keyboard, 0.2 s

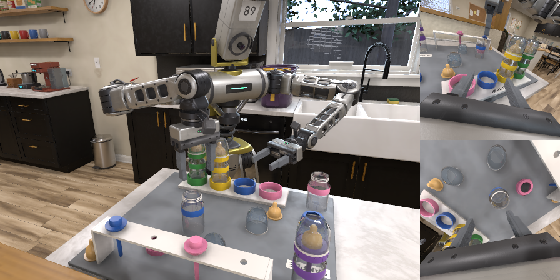R -37 291 614, 1 100 1, -80 1 -59, 71. L 164 355 799, -81 17 -56, -57 0 82, 68. Base. Camera 450, -1 33 94, 100 2 0

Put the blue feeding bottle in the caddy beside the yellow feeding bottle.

R> a10 f16 s26 q1
